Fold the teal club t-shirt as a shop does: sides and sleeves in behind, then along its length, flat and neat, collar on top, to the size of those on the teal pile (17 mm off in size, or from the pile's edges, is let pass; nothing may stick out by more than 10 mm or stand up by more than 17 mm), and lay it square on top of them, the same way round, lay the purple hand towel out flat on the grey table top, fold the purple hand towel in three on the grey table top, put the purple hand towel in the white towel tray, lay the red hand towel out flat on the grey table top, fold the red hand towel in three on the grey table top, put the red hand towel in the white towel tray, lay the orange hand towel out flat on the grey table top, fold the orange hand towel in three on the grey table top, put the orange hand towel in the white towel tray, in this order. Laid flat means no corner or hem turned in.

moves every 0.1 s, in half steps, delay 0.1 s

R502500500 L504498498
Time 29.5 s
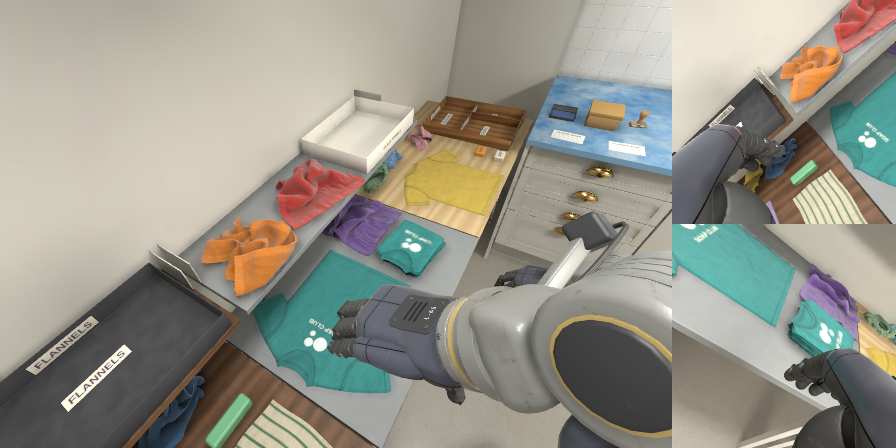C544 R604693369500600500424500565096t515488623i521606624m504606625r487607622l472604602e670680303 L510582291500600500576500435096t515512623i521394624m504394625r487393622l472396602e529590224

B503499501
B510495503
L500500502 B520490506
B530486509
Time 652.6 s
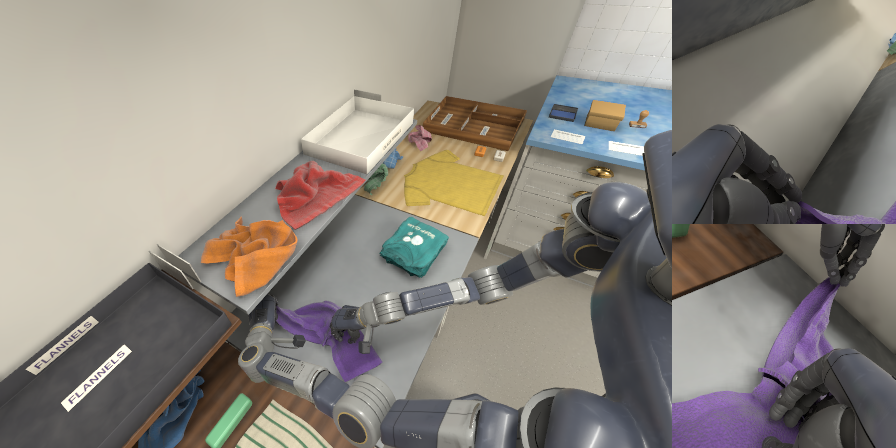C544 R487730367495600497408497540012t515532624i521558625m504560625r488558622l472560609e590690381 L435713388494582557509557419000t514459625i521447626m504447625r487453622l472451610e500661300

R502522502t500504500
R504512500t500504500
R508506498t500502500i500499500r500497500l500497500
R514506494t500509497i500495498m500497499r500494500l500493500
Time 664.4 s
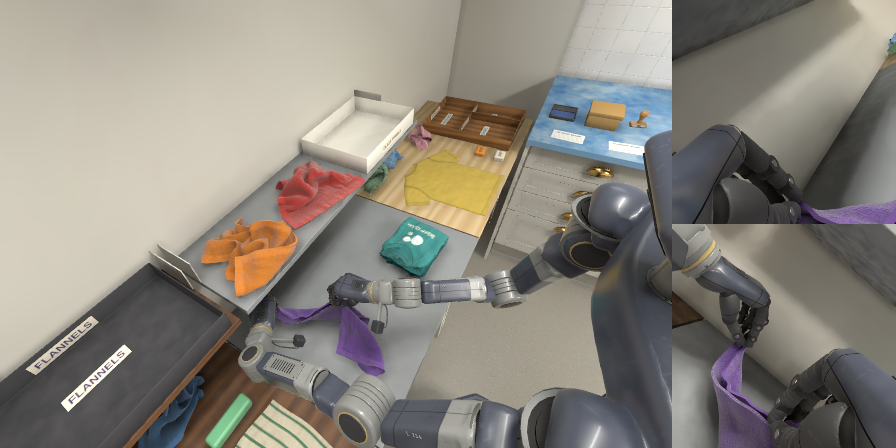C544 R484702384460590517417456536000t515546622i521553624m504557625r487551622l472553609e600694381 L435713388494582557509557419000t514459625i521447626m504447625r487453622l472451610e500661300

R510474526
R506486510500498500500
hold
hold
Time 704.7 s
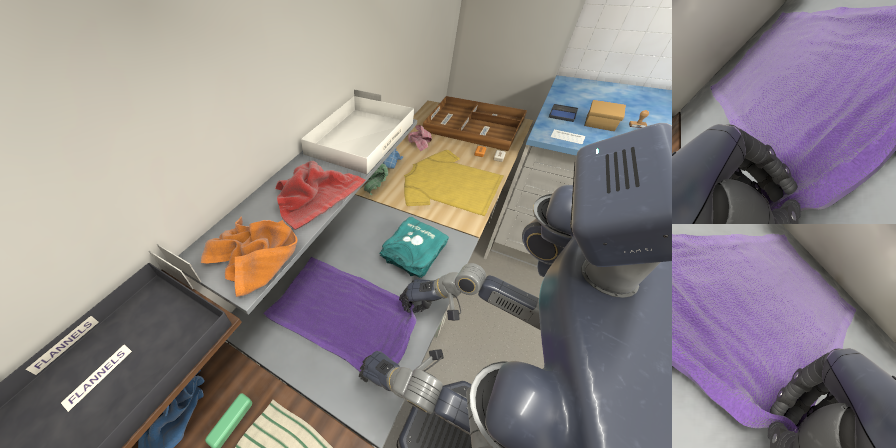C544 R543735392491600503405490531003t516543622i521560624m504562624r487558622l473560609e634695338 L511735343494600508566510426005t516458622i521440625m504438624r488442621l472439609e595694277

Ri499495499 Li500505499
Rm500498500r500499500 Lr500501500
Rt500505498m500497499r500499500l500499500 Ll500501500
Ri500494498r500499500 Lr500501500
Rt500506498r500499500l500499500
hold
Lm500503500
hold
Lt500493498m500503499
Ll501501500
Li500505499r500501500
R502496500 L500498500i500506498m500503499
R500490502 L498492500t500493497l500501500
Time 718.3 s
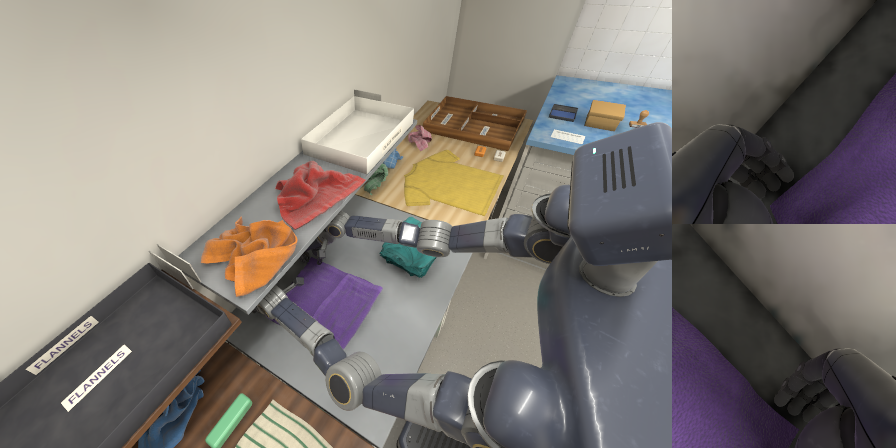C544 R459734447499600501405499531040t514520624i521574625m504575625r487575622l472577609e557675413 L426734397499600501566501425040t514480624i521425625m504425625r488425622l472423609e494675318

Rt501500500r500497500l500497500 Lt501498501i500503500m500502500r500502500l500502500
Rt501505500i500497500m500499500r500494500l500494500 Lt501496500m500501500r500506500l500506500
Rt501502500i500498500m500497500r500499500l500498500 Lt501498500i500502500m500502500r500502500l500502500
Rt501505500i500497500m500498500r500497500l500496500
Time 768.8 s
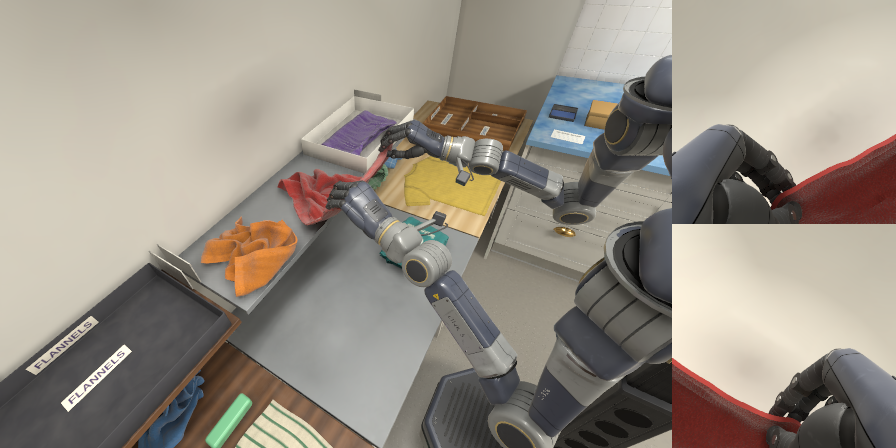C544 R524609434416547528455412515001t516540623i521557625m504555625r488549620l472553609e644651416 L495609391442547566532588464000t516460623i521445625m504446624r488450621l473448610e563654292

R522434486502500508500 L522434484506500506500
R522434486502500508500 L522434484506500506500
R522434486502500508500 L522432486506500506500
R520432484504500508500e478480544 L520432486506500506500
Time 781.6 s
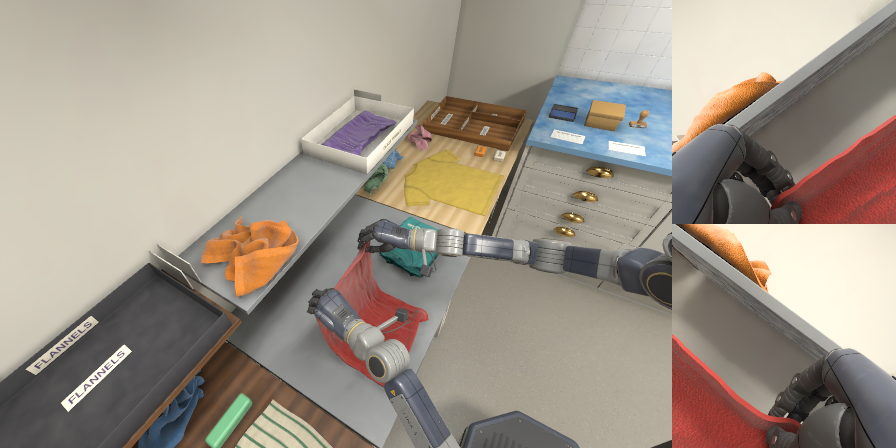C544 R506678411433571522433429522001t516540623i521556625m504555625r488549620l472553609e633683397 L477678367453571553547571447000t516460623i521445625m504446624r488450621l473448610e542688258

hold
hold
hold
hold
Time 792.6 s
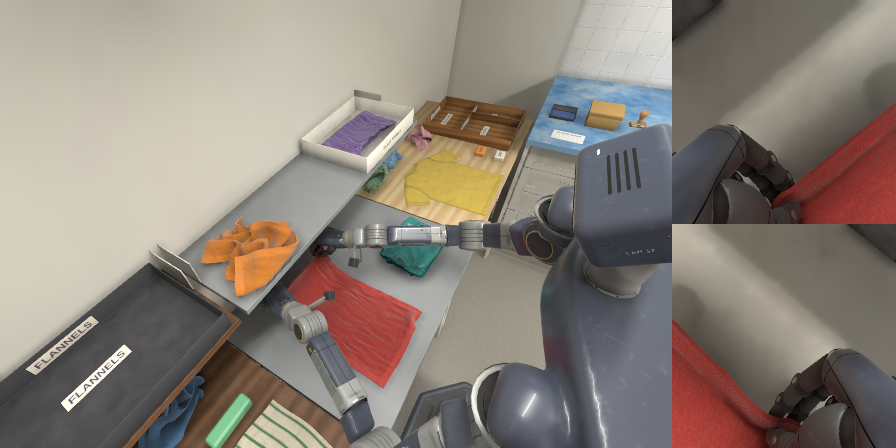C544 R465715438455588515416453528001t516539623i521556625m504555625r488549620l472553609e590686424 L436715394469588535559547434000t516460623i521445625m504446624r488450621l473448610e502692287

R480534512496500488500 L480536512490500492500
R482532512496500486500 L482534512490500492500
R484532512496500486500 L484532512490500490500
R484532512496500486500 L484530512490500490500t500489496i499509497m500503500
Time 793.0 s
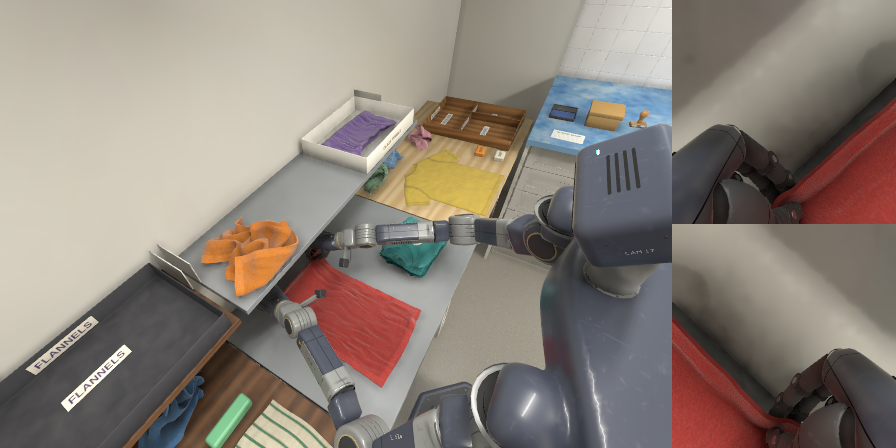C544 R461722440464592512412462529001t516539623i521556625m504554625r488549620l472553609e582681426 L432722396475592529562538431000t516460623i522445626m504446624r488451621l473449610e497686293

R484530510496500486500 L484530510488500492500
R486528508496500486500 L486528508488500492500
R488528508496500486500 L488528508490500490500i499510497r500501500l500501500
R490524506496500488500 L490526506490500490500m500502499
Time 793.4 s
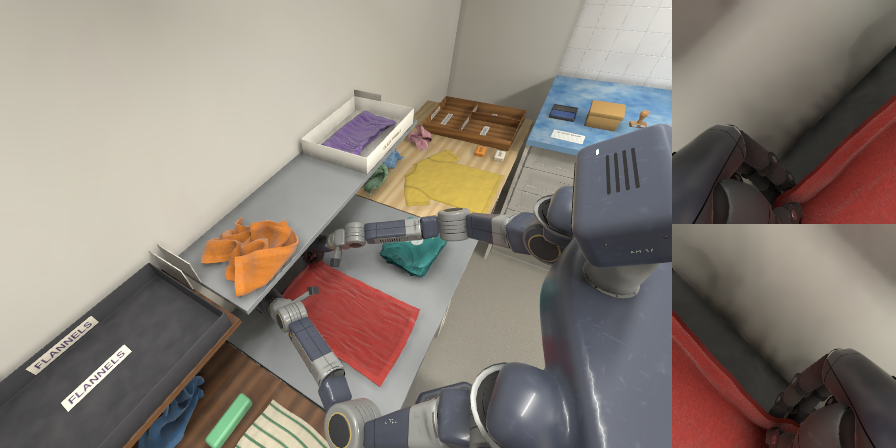C544 R458729443474596509409472530001t516539623i521556625m504554625r488549620l472553609e573675426 L429729399482596521564528428000t516460623i522446626m504448625r488451621l472449610e493680300

R496512502 L496514504t500488496
R502504500500500498500 Lm500503499r500501500
Ll500501500
Lt501487495i499510496
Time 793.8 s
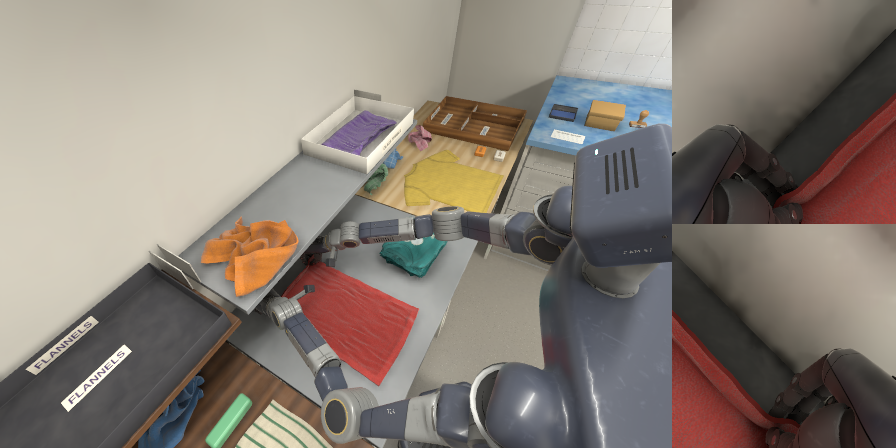C544 R457732443477597508408476530001t516539623i521556625m504554625r488549620l472553609e571673425 L428731399484597518564524428000t516461624i522446626m504448625r488452622l472450610e492679303

hold
R502498498
R502496498 L502498498
hold
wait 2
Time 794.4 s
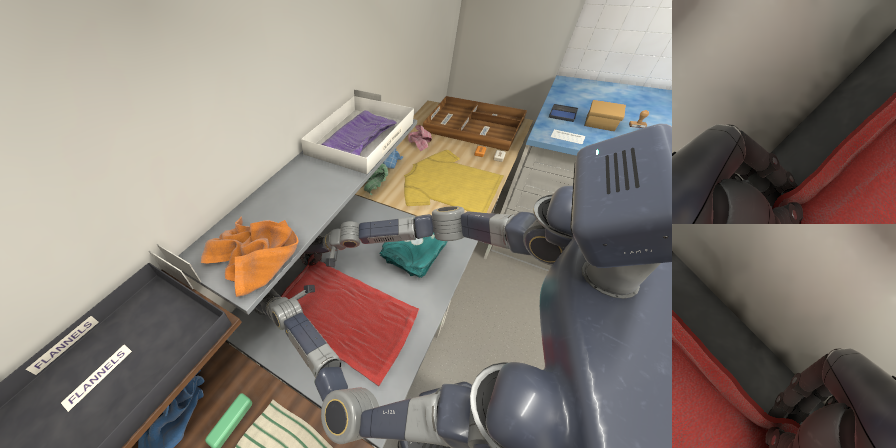C544 R457731443477597508408475530001t516539623i521556625m504554625r488549620l472553609e571673425 L428731399484597518564524428000t516460624i522446626m504448625r488453621l472451610e492679303

R502500500t501510496i499493498r500501500 L500500498t500488496i498509497m500502499r500499500l500499500
Rt500504499i500498499m500502500r500506501l500505500 Lt499495498i499503498m500498500r500495500l499495500
R500500502t500496500i500504500m500506500r500511501l499508500 L498500500t499504500i499495499m500492500r500490500l499489500
R498500504t500494501i500505500m500506501r500511501l500508500 L496500500i500496499m500494500r500490500l500492500
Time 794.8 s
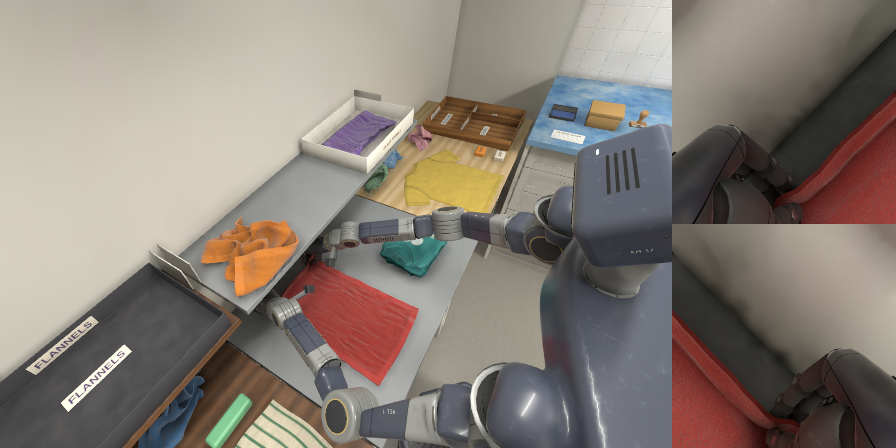C544 R457732443477597508408475530003t515539623i521557625m504557625r488554621l472557609e570673425 L428732399484597518564524428001t516460623i521444626m504445625r488448621l472446609e492678303

R496498504t500490501i500508501m500507501r500509500l500507500 L494498502t499511501i500491499m500490500r500492500l500491500
R494498502500500502500t500493501i500505501r500506500l501506500 L494496504502500502500t500507501i500495500m500495501r500493500l500493500
R494498506502500504500t500495500i500504500m500504500r500505500l501506500 L490498502502500504500t500507501i500494501m500494501r500492500l500493500
R494498508502500504500i500502500m500503500l501505500 L490498504504500502500t500504500i500496500l501494500
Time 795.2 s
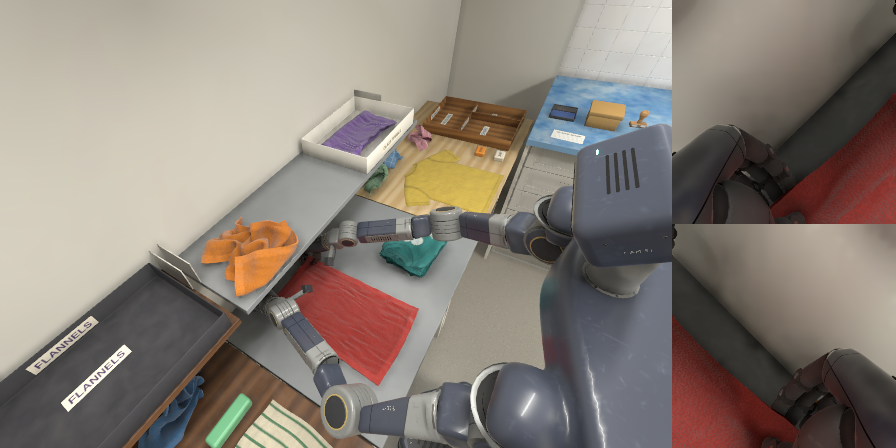C544 R455732445476597508408474530019t515530624i521564626m504564625r488564621l472565609e568673424 L425732400483597519564526428018t515470625i521437625m504437625r488437621l472436610e492677305

R492498508502500504500t500497500i500504500m500504500r500504500l500504500 L490498504504500502500t500504500i500496500m500496500r500495500l501494500
R492498506t500497500l500504500 L492498504502500504500t500502500l500497500
R496498504500500504500t500496500i500504500m500503500r500504500l500504500 L494498502502500504500t500503500i500497500m500496500r500496500l500496500
R500496504t500496500m500503500 L496496500502500502500t500503500i500497500l500497500
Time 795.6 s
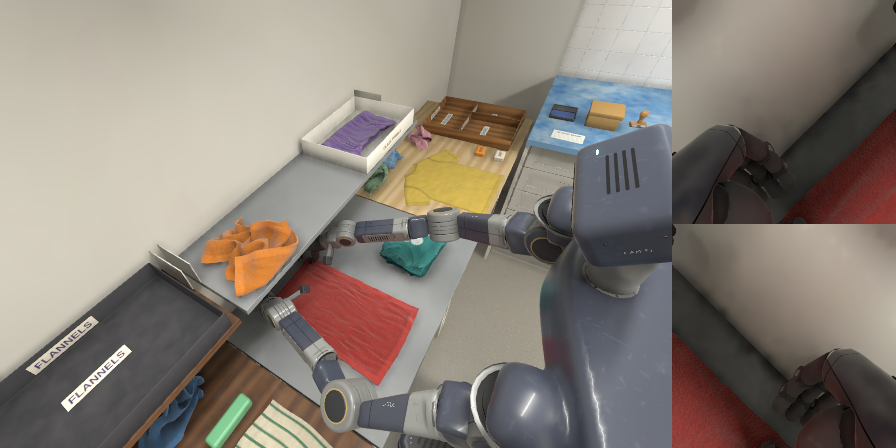C544 R453732447473596509409472530027t515526624i521568626m504568625r488568621l473571609e566672423 L423732401481596521564528428026t515474624i521433625m504432625r488432621l472430610e492676307

R504488500502500504500i500503500m500503500r500503500l500503500 L500486498504500502500t500504500i500497500m500497500r500497500l500496500
R506476496504500506500t500497500i500503500m500503500r500503500l500503500e512496512 L504476496506500504500i500497500m500497500r500497500l500497500
R510468494502500508500t500497500m500503500 L508468492506500506500t500503500i500497500l500497500
R510462494502500508500i500502500r500502500l500502500 L510464492504500504500t500503500m500498500r500498500e494502478
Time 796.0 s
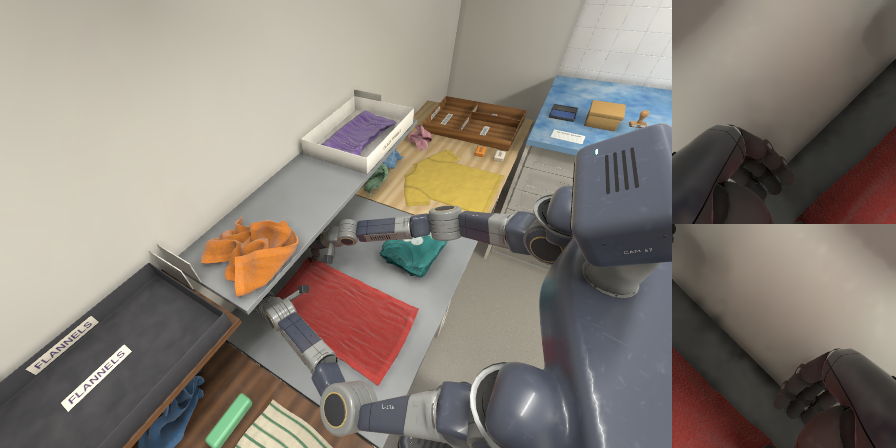C544 R453728447469594510410467530034t515522624i521572626m504572625r488572621l473574609e569672425 L422728401478594524563533429034t515477624i521429625m504429626r488428621l472426610e492677304

R516468490 L516468488504500502500
R524474486500500502500t500498500i500502500m500501500r500502500l500502500 L522472484504500502500i500499500m500498500r500498500l500499500
R534478480500500502500r500501500l500501500 L530478476502500502500i500499500
R544480474502500504500m500502500r500501500l500501500 L540480470502500502500t500501500i500498500l500498500
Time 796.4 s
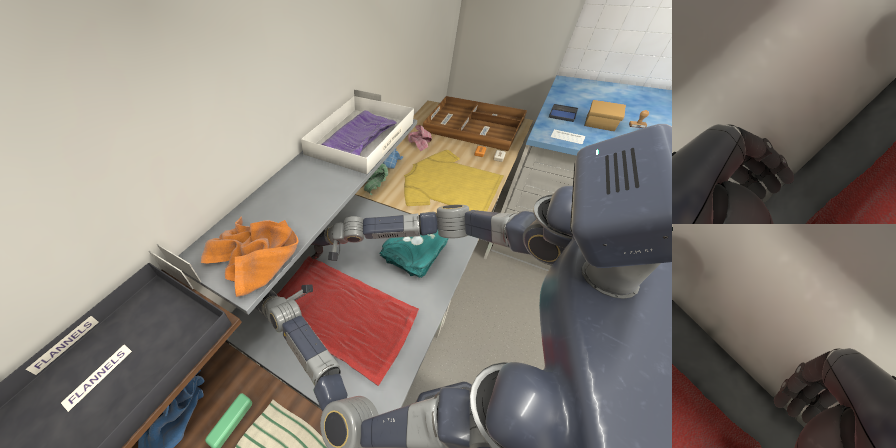C544 R459721444466593511411464529038t515520624i521574626m504573626r488574622l473576609e577675428 L428721397476593527562536430038t515479624i521427625m504426626r488426621l472424610e493681296

R552482468r500501500l500501500 L550482464502500502500r500499500
R554484468500500502500e552528502 L550484462502500502500
R534490480e530514502 L532492476
R512498492500500500500e506502500 L512498492
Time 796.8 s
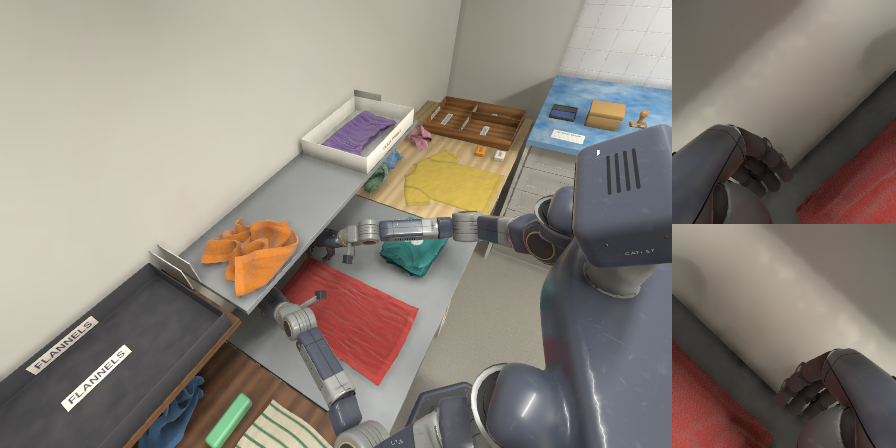C544 R468718439464593512412462529039t515520624i521574626m504575626r488575622l473577609e588682428 L436718391475593528562538431039t515480624i521426625m504426626r488425621l472423610e498689288

hold
hold
hold
hold
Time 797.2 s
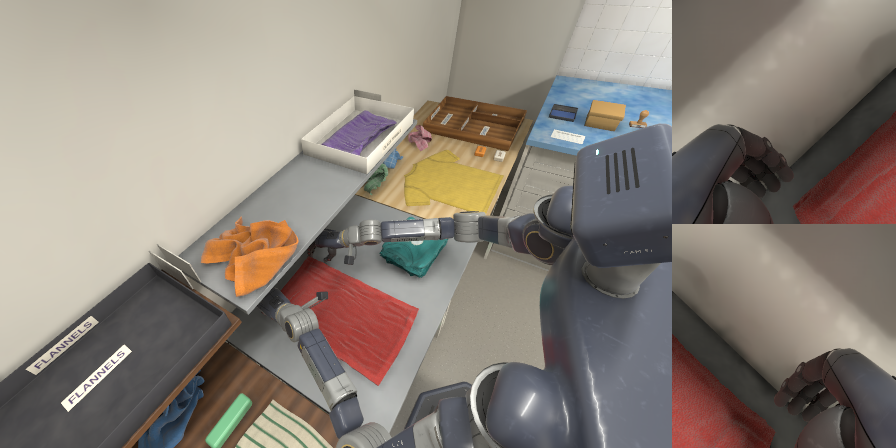C544 R467719439465593512412463529039t515520624i521574626m504575626r488575622l473577609e588682428 L436719391475593528562537431039t515480624i521426625m504426626r488425621l472423610e498688288

L502496498
R502496498 L502496500
L502496500
hold
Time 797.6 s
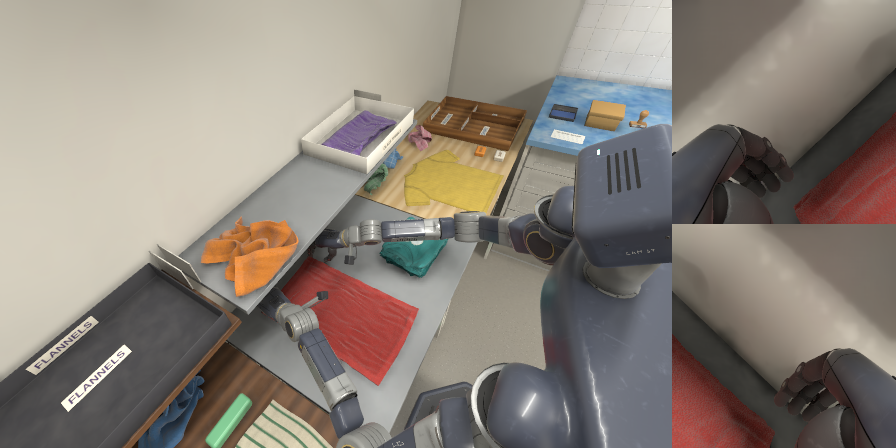C544 R468718439465593512412463529039t515520624i521574626m504575626r488575622l473577609e588682428 L436718391475593528562537431039t515480624i521425625m504426626r488425621l472423610e498688288

L502498498
hold
R520494488t500499500i500501500 L520494486t500501500m500499500
R552486466 L550486464e524524464
R576480452500500498500r500501500l500501500 L572480448498500500500i500499500r500499500l500499500
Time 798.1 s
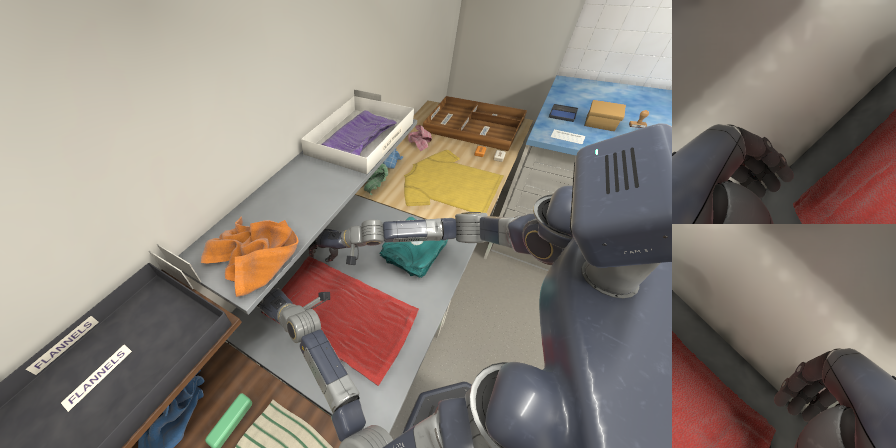C544 R472717436464593512412463529040t515519624i521575626m504575626r488575622l473577609e593685427 L440717388475593528562537431040t514481624i521425625m503425626r488425621l472423610e501691284

R582478448t500499500e562528484 L578480442498500498500t501501500
R578484448500500496500t500499500i500501500m500501500r500501500l500501500e558526482 L576484444t501501500m501499500r500499500
R576490450498500496500l500501500e556528474 L574488448498500498500
R574492450498500496500t500499500i500501500r500501500l500501500e556528468 L574492450496500498500t500501500i500499500m500499500r500499500l500499500
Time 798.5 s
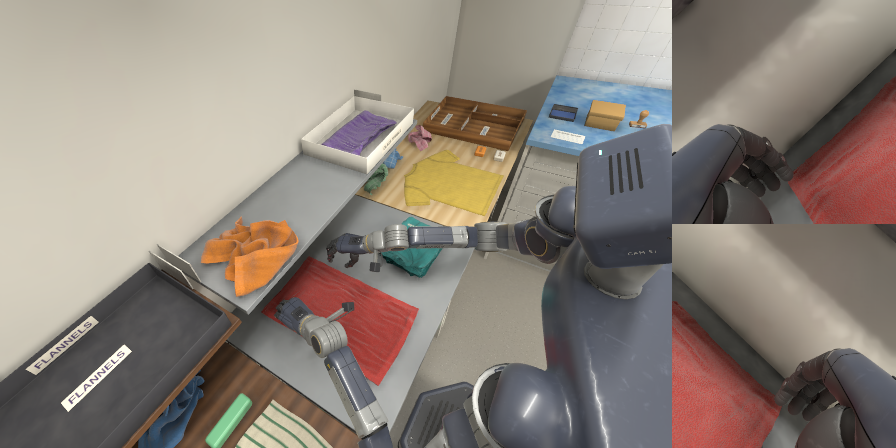C544 R490713425466593512412464530042t515519624i521575626m504575626r488576622l472578609e607692422 L457713376476593527562537431042t515482624i521425625m504425626r488424621l472422610e515700275

R574494450t500499500e556526464 L574496450496500496500t500501500
R576498450498500494500 L574498448496502496500
R574500452498500492500 L574500450494502494500
R564502458498498492500 L566502458492500494500
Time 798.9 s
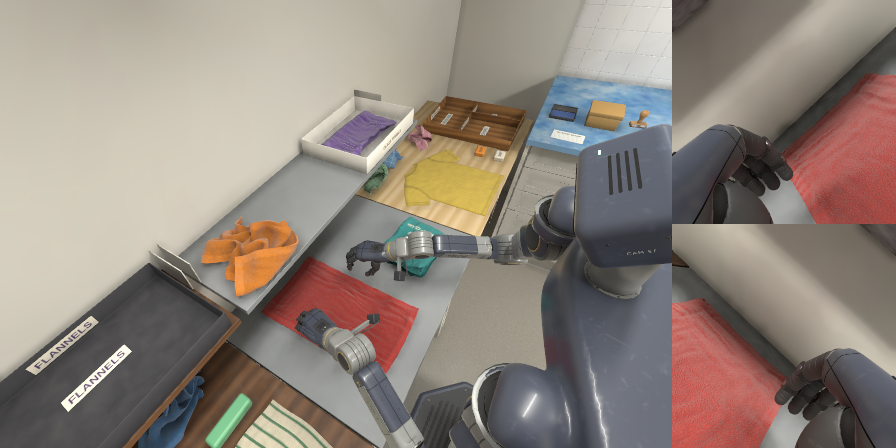C544 R506712414469594511411467530043t515518624i521576626m504576626r487577622l472578609e619698413 L473712365478594525563533430043t515482624i521424625m504424626r488423621l472421610e535707272

R548504468498498492500 L550504468494500496500e578516518
R536504474498500494500 L538506476494500496500e556508510
R532502478498500494500 L532502478e524498488
R536502474498500494500 L536500474496500496500e488488448
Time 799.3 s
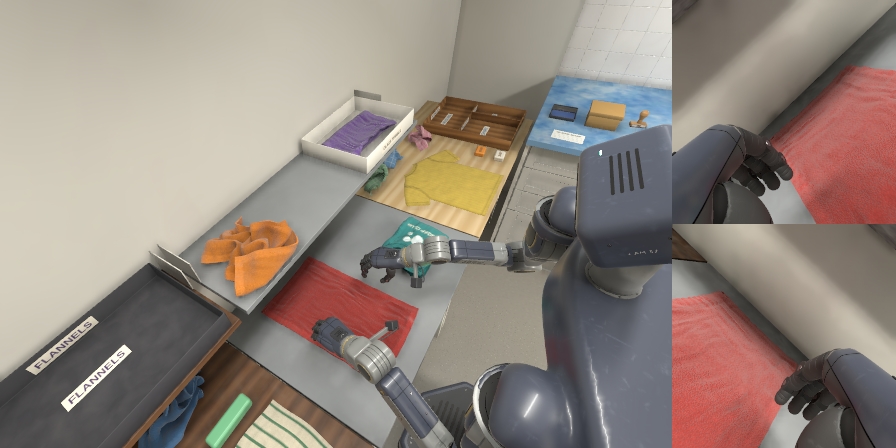C544 R515713409472596509409471530043t515518624i521576626m504576626r487577622l472578609e626699409 L482713359480596521564529429043t515482624i521424625m504424626r488423621l472421610e547709273

R552506464498500492500 L552506464494500494500e456472406
R564506454498500492500 L568510458494502494500e444458390
R568508452496500490500 L572512454494502494500e446448400
R568512454496500490500e544462530 L572512456492500492500e452446418
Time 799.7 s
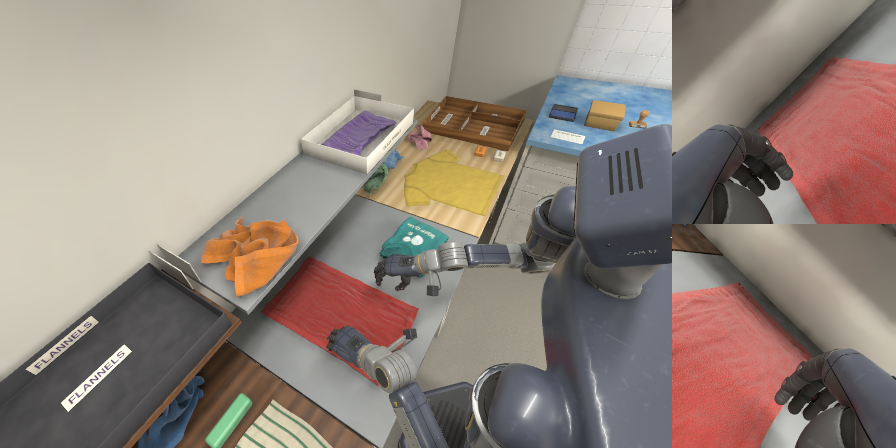C544 R530715398479597507408478531043t515518624i521576626m504576626r487577622l472578609e635696408 L497715349485597517565523427043t515482624i521424625m504424626r488423621l472421610e537700251

R566516454496500490500e540446552 L570514458492500492500e454444432
R566518456496500490500e530444554 L568518460494500492500e456444442
R564520456498500490500e520448552 L566520460494500492500e456446454
R556518460498498492500e508456544 L558518464494500494500e460456470
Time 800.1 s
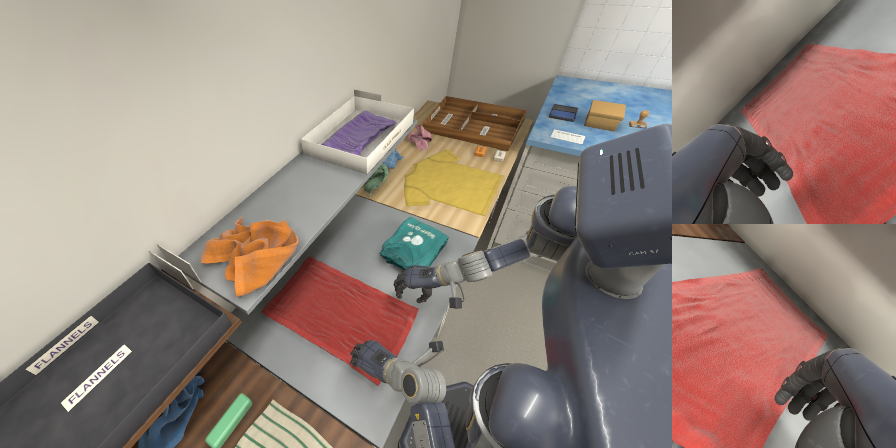C544 R542718390485599505407484532043t515518624i521576626m504576626r487577622l472578609e642684419 L510719341489599512566516426043t515482624i521424625m504424626r488423621l472421610e527687238

R532510476e502476524 L534510480e476476488
R510504492498500498500e500494508
L502500500
hold
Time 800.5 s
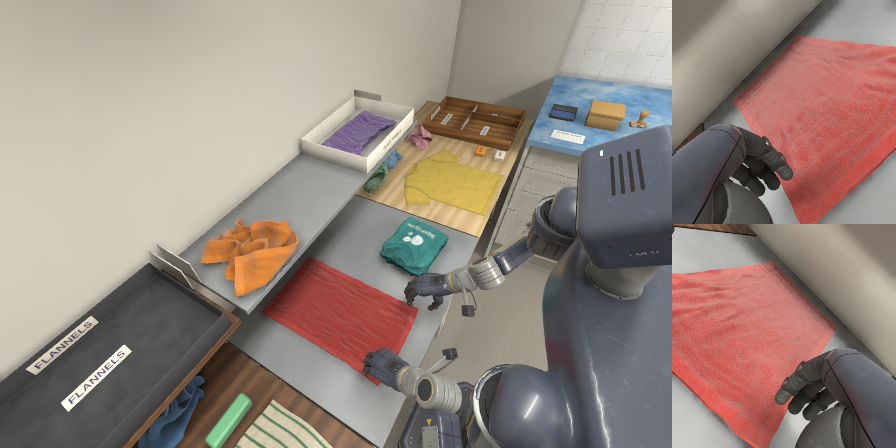C544 R546720387487599504406486531043t515518624i521576626m504576626r487577622l472578609e643681422 L514720339491599511566514426043t515482624i521424625m504424626r488423621l472421610e524684236

hold
hold
R502502500 L500500500
L500502500
hold
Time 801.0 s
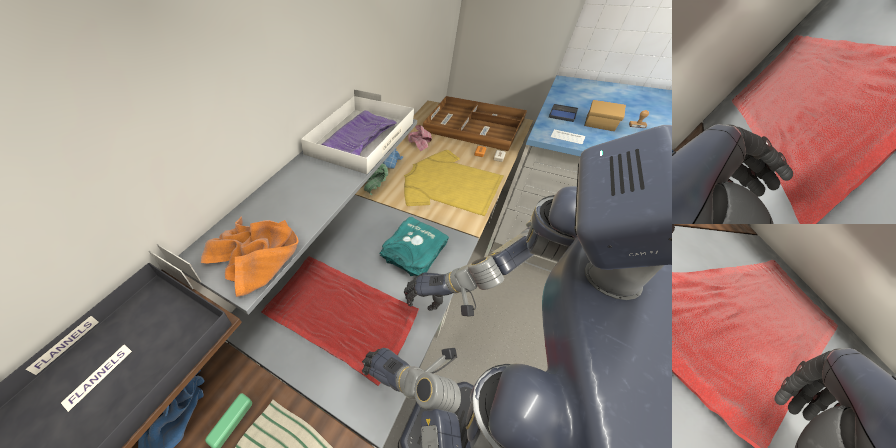C544 R546720387487599504406486531043t515518624i521576626m504576626r487577622l472578609e643681422 L514720339491599511566514426043t515482624i521424625m504424626r488423621l472421610e524685236

hold
R486524508500500498500 L486526508498500498500e474494510
R474548516500500496500t500501500i500499500r500499500l500499500 L472550518496500496500t500499500i500501500r500501500l500501500e464498520
R476552514498500494500 L472550518496500496500
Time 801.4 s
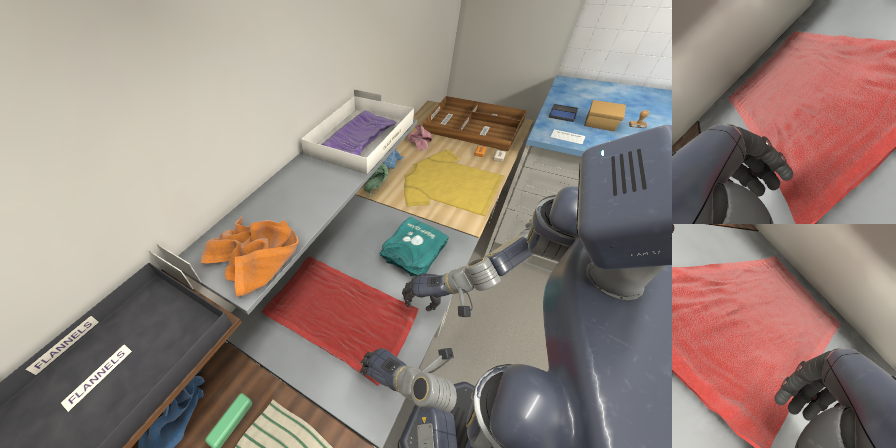C544 R544726389488599504406488532043t515518624i521576626m504576626r487577622l472578609e641683422 L511726341492599509566512426043t515482624i521424625m504424626r488423621l472422610e520684238

R484542510498500494500 L482540512496500498500
R494532504 L494530504
R500524498 L502524500500500500500
R502516498 L502516498
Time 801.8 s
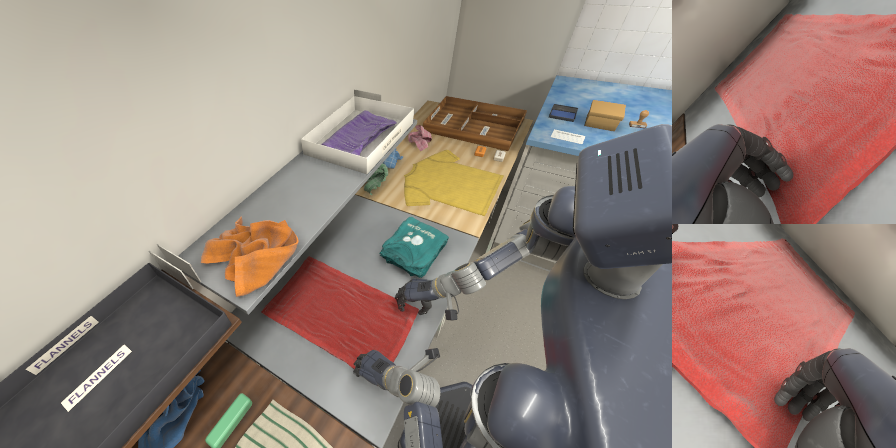C544 R541734390491600503406491532042t515519624i521575626m504576626r488576622l472578609e639685421 L509734342494600507566510426042t515481624i521425625m504424626r488424621l472422610e520686240

R502510500 L500512498
hold
hold
R500506502t501501500i500498499m501499499r500493500l500494500 Lt500499500i500501500m500501499r500506500l500506500
Rt501507499i500495499m501497499 Lt500494499i500503499m500503499
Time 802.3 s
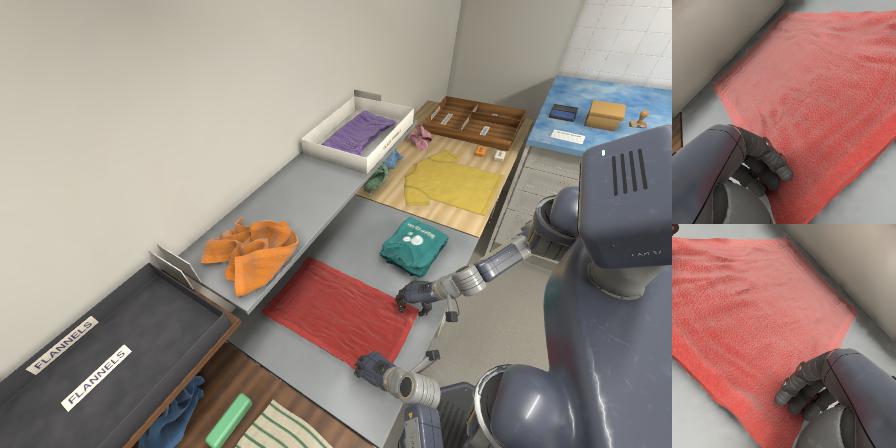C544 R541734390491600503406491532041t515519624i521575626m504576626r488576622l472577609e639684421 L509734342494600507566509426042t515481624i521425625m504424626r488424621l472423610e520686240

Rt501512498i500493499m500496499l500495500 Lt501489498i500506499m500504499
Rt501514498i500493499 Lt501486497i500507499m500504499
Rm500497500r500498500l500498500 Lt501488498m500503499r500501500l500501500
Rt500503500m500497500r500497500l500497500 Li500504500m500503500r500503500l500503500
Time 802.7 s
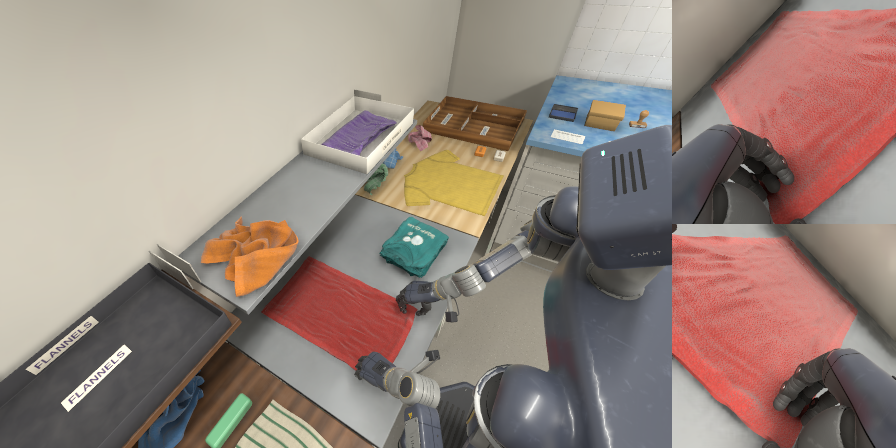C544 R541735390491600503406491532024t516531622i521567624m504572624r488569622l472571609e639685421 L509735342494600507566509426026t516470622i521431624m504428624r488430621l472428610e520686240

Rt500498501i500499500r500496500l500496500 Lt500500501i500502500
Rt500496501l500496500 Lt499504502i500500501r500503500l501503500
Ri500500501r500498500 Lt499505502m500501501r500503500l501503500
Rt500496502 Lm500501501
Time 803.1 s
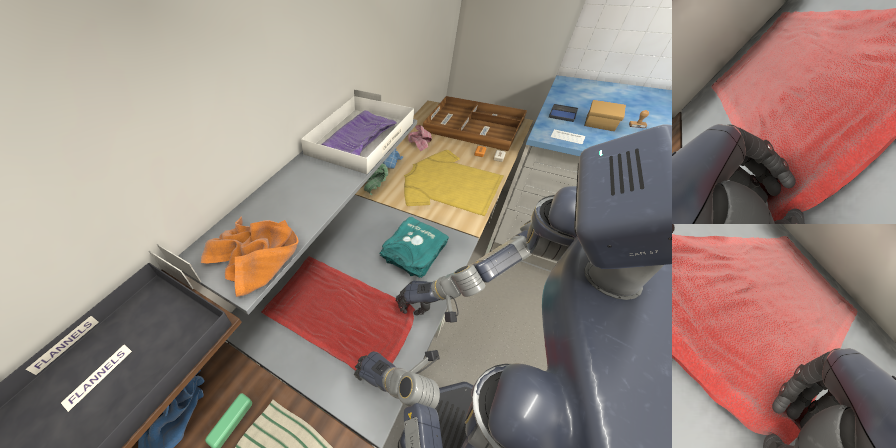C544 R541735390491600503406490532022t516531622i521566624m504570624r488565622l472567609e639685421 L509735343494599508566510426021t516468623i521432625m504431624r488434621l473432610e520686240

Rt499495502i500501501m500499501r500501500l500501500 Lt499505501r500500501l500500499
Ri500502501r500504500l500504500 Lt499506501r500498500l500498500
Rt500499500i500499500r500499500l500499500 Lr500497500l500496500
Rt500504499i500495499m500498499r500497500l500497500 Lt499503501i500502500m500503500r500499500l500499500
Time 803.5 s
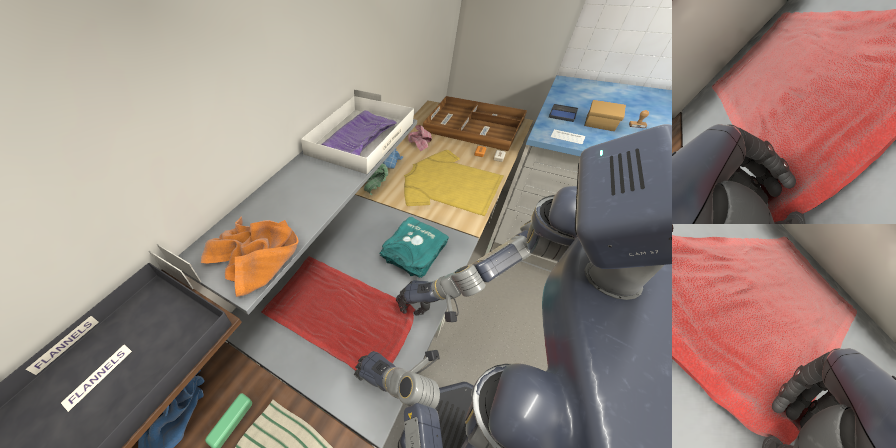C544 R541735390491600503406490532022t516531623i521567625m504569625r488567622l472568609e639685421 L509735343494599508566510426023t515470623i521432625m504431625r488433622l473431609e520686240

Rt501509498i500493498m500497499 Lt500500501m500501500r500504500l500504500
Rt501510498i500493499m500497499 Lt500494499i500505499m500502499
Rt500508498i500495499m500497500r500499500 Lt501489497i500507498m500503499r500504500l500504500
Rt500504499r500498500l500498500 Lm500504499r500502500
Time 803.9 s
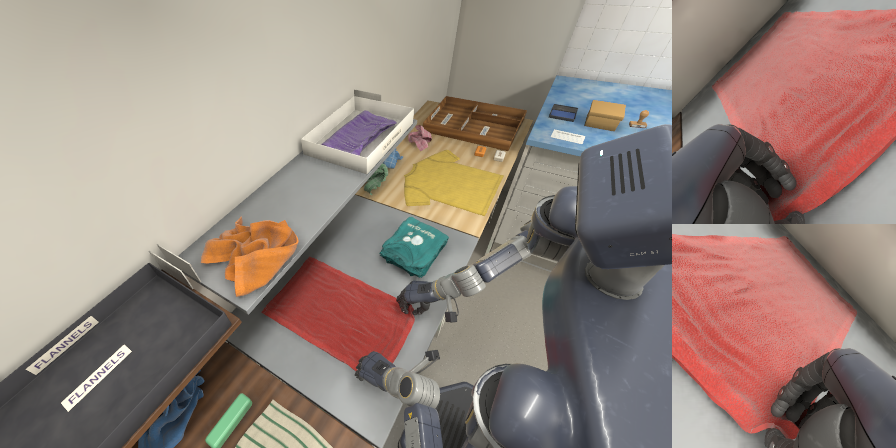C544 R541735390491600503406490532011t517538622i521562625m504566624r488563622l472565609e639685421 L509735343494600508566510426015t516465622i521437624m504434624r488437622l473435609e520686240

Rt500505499i500495499m500497500
Rr500498500l500498500 Lt500497500i499503500r500501500l500502500
Rt500505499i500495499r500498500l500498500 Lm500502500r500501500
Rt499506498m500497499r500498500 Lt500498500i500503500r500502500l500502500
Ri499495498r500498500l501498500 Lt500497499i500504499m500503500r500503500l500502500
Ll500502500
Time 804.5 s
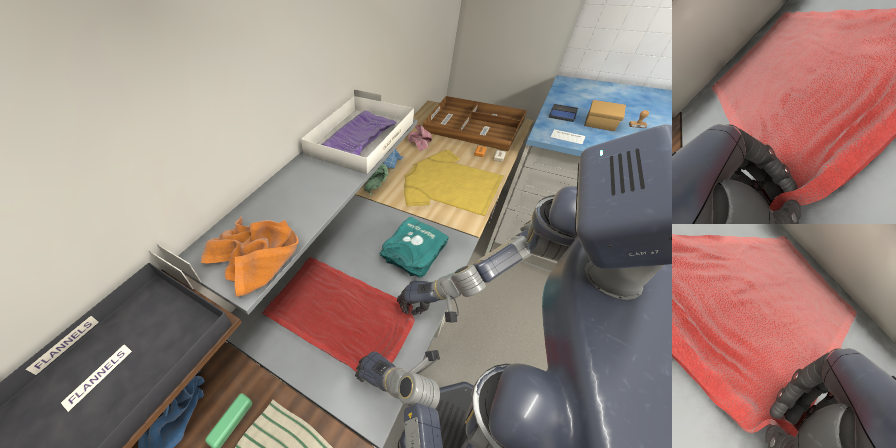C544 R541735390491600503406490532007t517540622i521560624m504563624r488559622l472561609e639685421 L509735343493599508566510426005t516459621i521440624m504437624r488440622l472438609e520686240

Lt500496499i500504499m500503500l500502500
Ri500495499 Lr500501500
Li500504499
Lt500496499i500505499r500501500l500501500
Rt500506498m500498500 Lm500502500r500501500
Lr500501500l500501500
Rr500499500l500499500 Lt500495499i500506499r500501500l500501500
Lm501502499r500501500l500501500
Ri500494498 Lt499494498r500501500l500501500
Lt499493498i499506498m500503500r500502500l500502500
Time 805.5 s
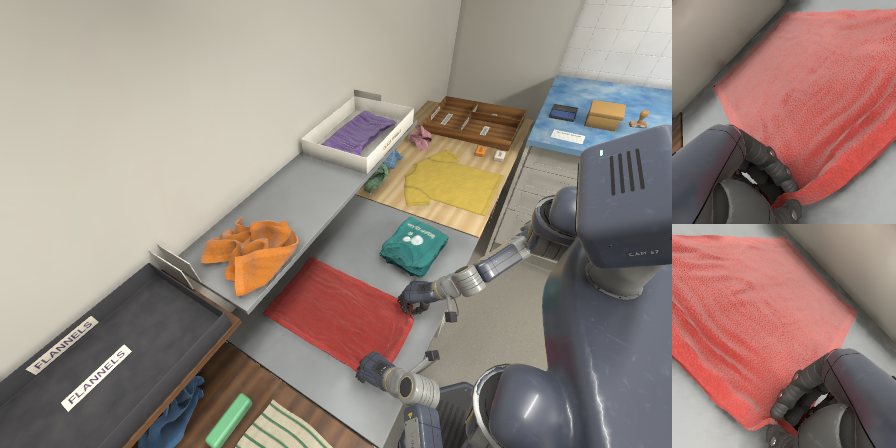C544 R541735390491600503406490532006t517540622i521559624m504562624r488558622l473560609e639685421 L509735343493599508566510426003t517458622i521441625m504441624r488444622l472442609e520686240

Lm500503500
Li499507498
Ri500495499 Lt500493497m500503499r500501500l500501500
Lr500501500
hold
Rt500507498m500498499
R502500500i499494498 L500502498
Rr500499500 L500500496
R502498500m500498500l500499500 L500498496
R502496500i500494498 L500496498
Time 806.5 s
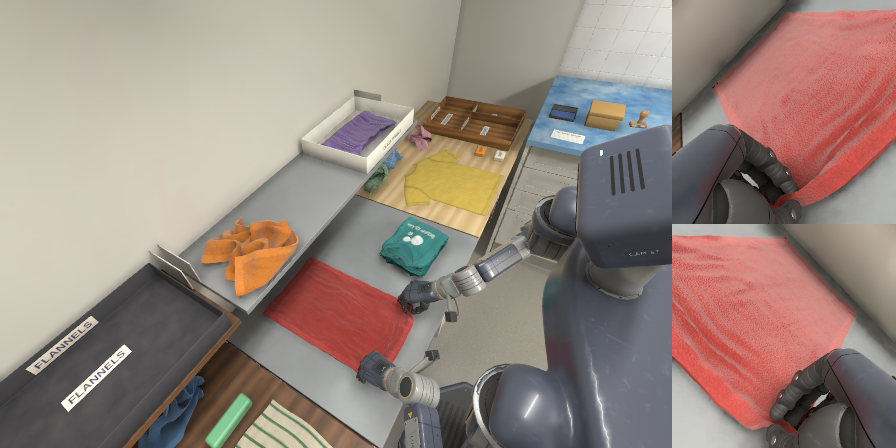C544 R541735390491600503406490532005t517541622i521559625m504562624r488557622l473559609e639685421 L509735343494599508566510426002t517458622i521441625m504442624r488446622l472444609e520686240

R500494500t500506498m500498500 L500494498
R498490502i500494498 L500490498i500507498
R498484504t500506498m500498499r500499500 L498484500498500500500
R498480504i500496499l500499500 L496480502
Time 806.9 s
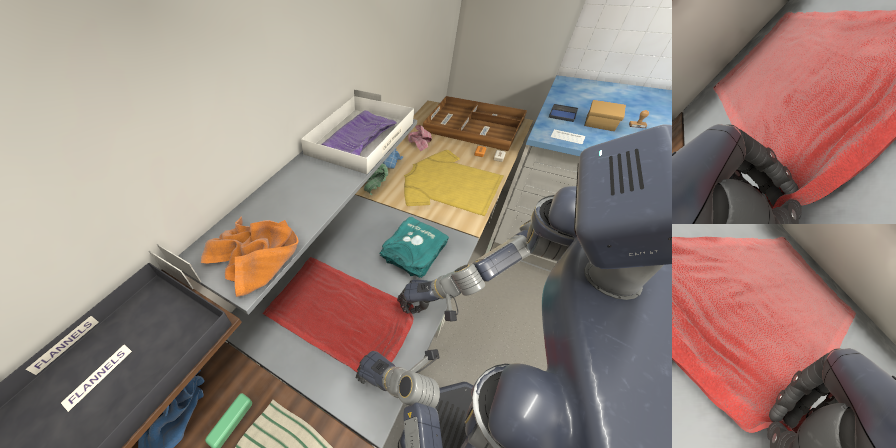C544 R541733391491600503406491532000t516545621i521555624m504560624r488557621l473559609e638684422 L508733342494600507566510426002t517459622i521442625m504442624r488446622l472444609e519686241

R496478506500500498500m500499500 L496478502t500492497
R496484504 L498484500
R498492500t499493504i500501502m500500502r500497500l500497500
Rt499495503i500499501m500497501r500495500l500495500 Ll500501500
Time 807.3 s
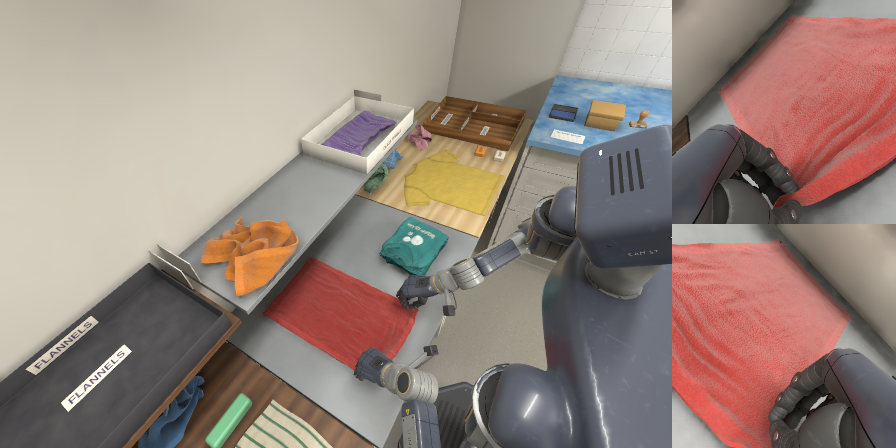C544 R540729392492600503406492532000t516545621i521555624m504559624r488556621l473558609e637685422 L507729343494600506566509426002t517459622i521442625m504442624r488446622l472444609e518686241

Rt499497503i500498501
Rt500503501i500495500m500495500
R502500498t500496500i500504500m500501500r500507500l500505500
R504500496t500495500l499507500
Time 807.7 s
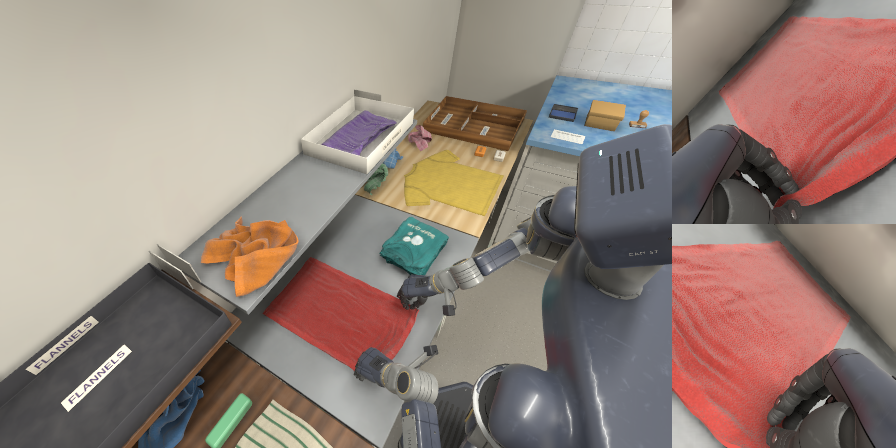C544 R540729392492600503406492532000t515541625i521553626m504555625r488551622l473553609e637685422 L507729343494600506566509426002t517459622i521442625m504442624r488446622l472445609e518686241

R504500494t500491500i500508500m500506500r500508500l500506500
R504498492i500506500m500505500r500506500l500507500
R504498492t500493500i500506500m500506500r500507500l500508500
R504500494t500494500i500506500m500506500r500507500l500508500
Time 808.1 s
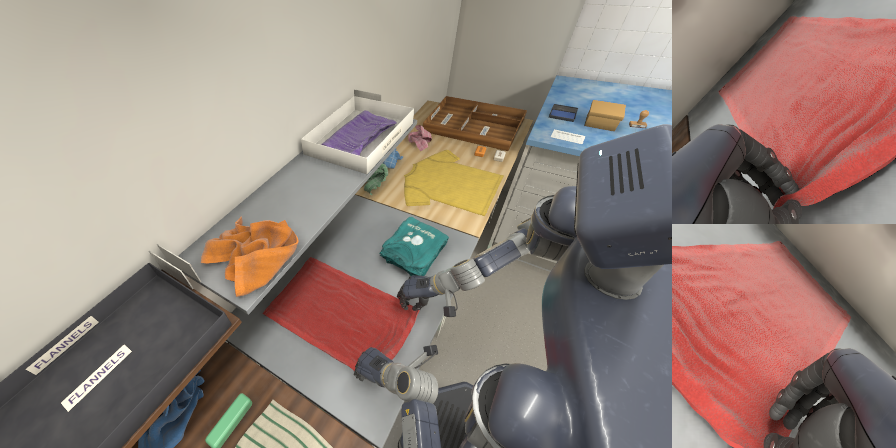C544 R540729390492600503406491532014t515532625i521561625m504561625r488561621l472562609e637685422 L507729343494600506566509426002t517459622i521442625m504442624r488446622l472445609e518686241

R504502494t500494500i500506500m500506500r500506500l500507500
R502500494t500494500i500506500m500506500r500506500l500506500
R502500496t500494500i500506500m500506500r500506500l500506500
R502500496t500493500i500506500m500507500r500506500l500507500
